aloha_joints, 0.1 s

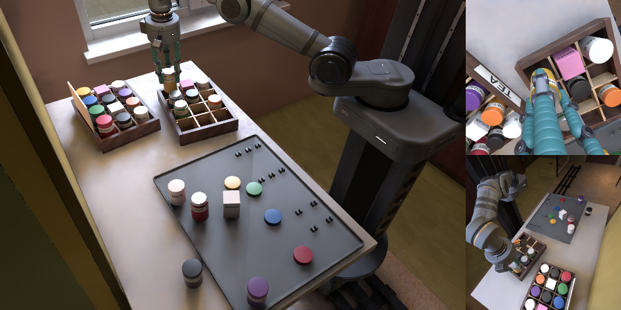R joints 29 27 61 35 -31 100 -3, 483 -494 117, 0 0 -100, -99 -12 0, 44. Torso joints 719. Camera 854 464 779, -38 -58 -72, -84 53 2
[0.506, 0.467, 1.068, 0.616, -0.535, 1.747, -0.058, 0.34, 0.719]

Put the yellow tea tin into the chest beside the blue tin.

[0.492, 0.484, 1.072, 0.625, -0.526, 1.727, -0.053, 0.32, 0.719]
